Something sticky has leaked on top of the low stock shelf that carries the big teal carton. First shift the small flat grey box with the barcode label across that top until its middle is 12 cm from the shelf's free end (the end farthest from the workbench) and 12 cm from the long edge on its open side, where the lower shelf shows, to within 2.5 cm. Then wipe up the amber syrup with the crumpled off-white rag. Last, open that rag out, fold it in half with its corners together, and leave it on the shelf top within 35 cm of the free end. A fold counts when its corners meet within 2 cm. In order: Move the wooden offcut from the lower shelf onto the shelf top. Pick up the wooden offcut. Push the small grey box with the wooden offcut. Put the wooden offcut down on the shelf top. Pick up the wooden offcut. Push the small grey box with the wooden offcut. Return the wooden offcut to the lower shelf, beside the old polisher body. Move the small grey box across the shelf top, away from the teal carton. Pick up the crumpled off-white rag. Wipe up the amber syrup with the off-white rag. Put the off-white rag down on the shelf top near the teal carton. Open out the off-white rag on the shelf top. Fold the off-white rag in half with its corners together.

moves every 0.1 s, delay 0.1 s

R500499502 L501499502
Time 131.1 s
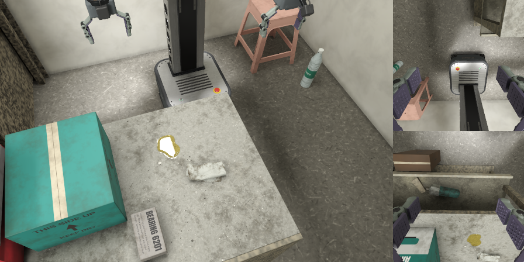C557 R433652436500600500594500533106e389602504 L566642433500600500406500467106e550612508

R497498499500503501500
R493497496499507501500
R487495491498513502500 L500499501
R482494488498518503500
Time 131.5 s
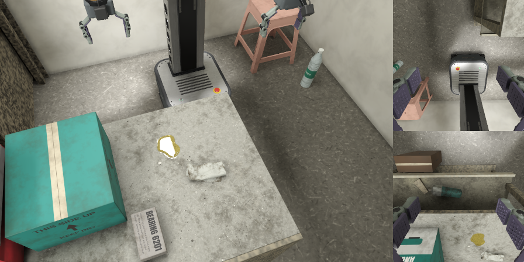C557 R431652434499600500596501528106e389602504 L566642433500600500406500467106e550612508

R479492486497521504500
R478492486497522504500
R478491487497522504500
R478492487497521504500
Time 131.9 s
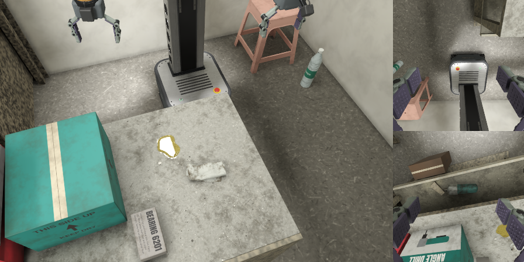C557 R424650429495600498600505503106e389600502 L566642433500600500406500467106e550612508

R478491488497521504500
R477491489497521503500
R478490490497522503500
R477491490497522503500
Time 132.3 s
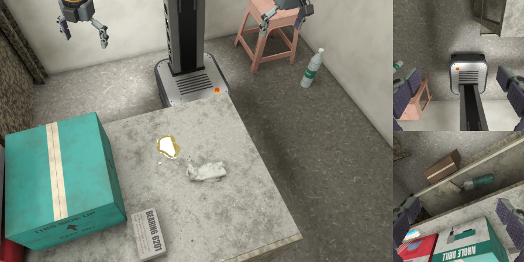C557 R416647424490599497597509477106e389599500 L566642433500600500406500467106e550612508

R478491491496522503500
R478490491496522503500
R478490492496522503500
R478490493497522503500
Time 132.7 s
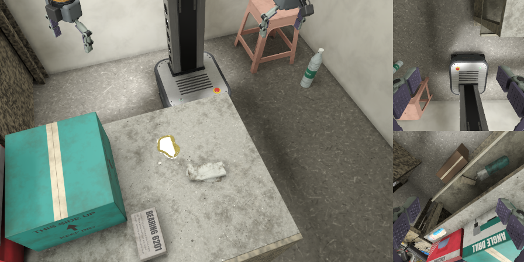C557 R408644420486599496586510451106e389597499 L566642433500600500406500467106e550612508

R478490494497521503500
R478490495496521503500
R478490496496521503500
R478489496496522503500
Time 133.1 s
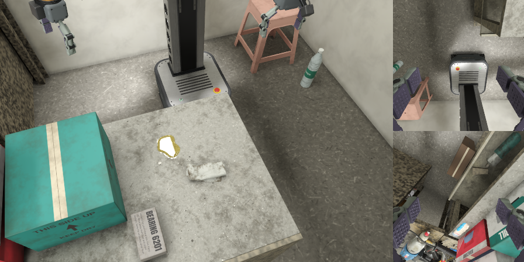C557 R400641417482598496570510429106e389596497 L566642433500600500406500467106e550612508

R478489497496522502500
R478490498496522502500
R478490498496522502500
R479489499496521502500
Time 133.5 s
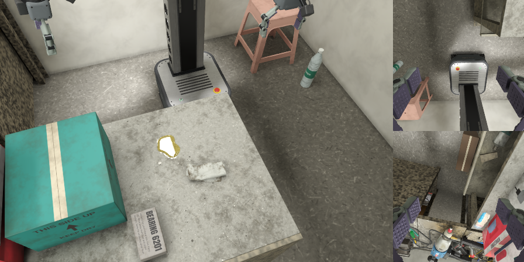C557 R392638415479598497547508412106e389594496 L566642433500600500406500467106e550612508

R480490500496521502500
R480490501496521502500
R480490501496522502500
R479490502496522502500
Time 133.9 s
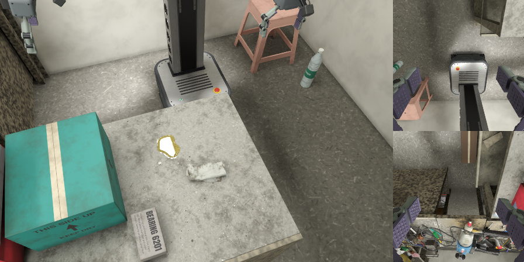C557 R385635414477597499522504403106e389593495 L566642433500600500406500467106e550612508

R481490502496520502500
R484492503497517502500
R490494503498511502500
R496496503499506501500
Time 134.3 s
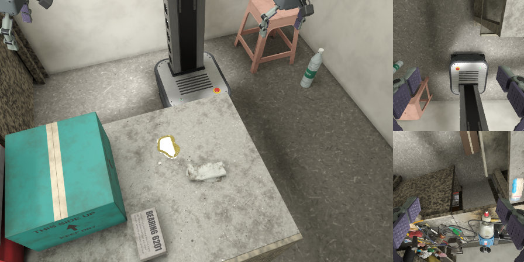C557 R378632414475597501498500400106e389591494 L566642433500600500406500467106e550612508

hold
hold
R500499502
hold
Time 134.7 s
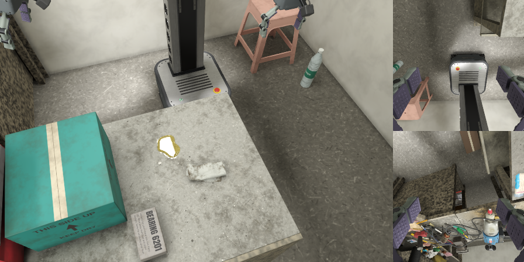C557 R377632414474597501495500400106e389591494 L566642433500600500406500467106e550612508

hold
R501497501498502499500
R502493498496506498495
R502488494494510496500
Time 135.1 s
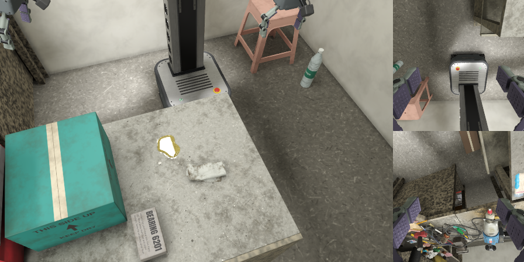C557 R377632413475597501494499400106e389591494 L566642433500600500406500467106e550612508

R503485491492514494492
R503483489490516493500
R503482489489518493496
R502481489490518493500
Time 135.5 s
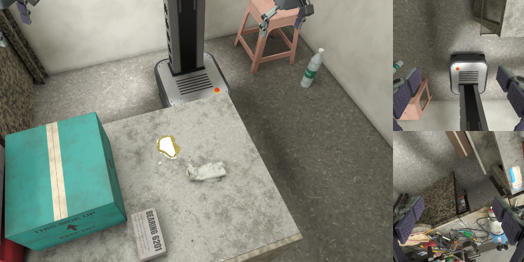C557 R378627409481598495477490403097e389590492 L566642433500600500406500467106e550612508

R503481489490518492497
R503480489490517491500
R503480490490517491497
R502479490491517491500
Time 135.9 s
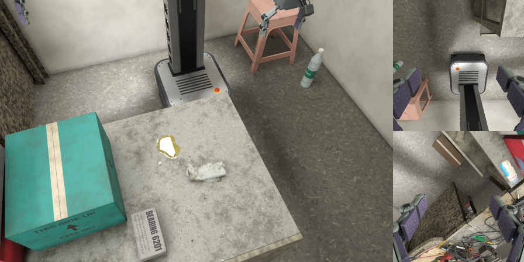C557 R379620405489599486454483413090e389587491 L566642433500600500406500467106e550612508

R502479491491517490496
R502479491492517490500
R502479491492517490500
R502478491492517489500
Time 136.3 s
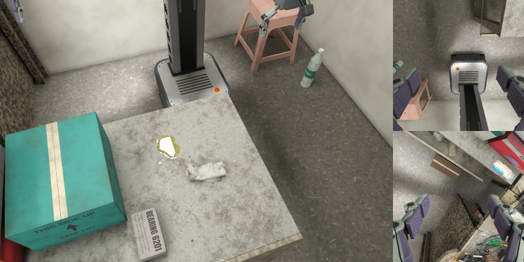C557 R379613401498597478435482426084e389584490 L566642433500600500406500467106e550612508

R502478491492517489500
R501477492492517488500
R501476493493517488500
R501476493493517488500
